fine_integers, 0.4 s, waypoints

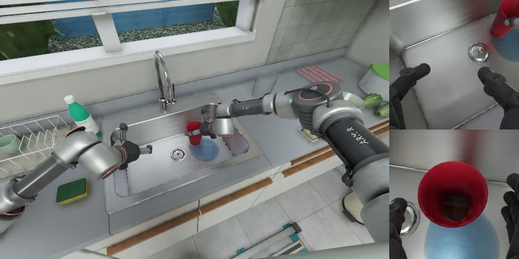R 732 -92 135, 63 38 -67, 51 -86 0, 123, tips 0 -71 146, 23 70 147, 0 70 146, -23 71 147. L 541 168 267, 70 -16 -69, -23 -97 0, 60, tips 0 40 145, 23 -100 132, 0 -38 147, -23 -102 129. Base. Head -6 48. Camera 129 -9 806, 66 -7 -75, -11 -99 0
73246,-9204,13525,-25935,-7186,-11448,12292,0,-7070,14568,2303,7025,14657,0,6993,14643,-2303,7052,14687,54076,16783,26714,27921,-3229,11868,5976,0,3958,14526,2303,-9956,13187,0,-3788,14675,-2303,-10224,12920,0,0,0,-1062,8405

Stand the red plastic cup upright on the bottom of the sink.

70058,-11075,21395,-25766,-7105,-11732,12511,0,-7181,14515,2303,7050,14677,0,7012,14671,-2303,7042,14696,54050,16832,26716,27928,-3225,11872,5997,0,3976,14521,2303,-10350,12793,0,-3754,14636,-2303,-10147,12983,-7,18,0,-1068,8405
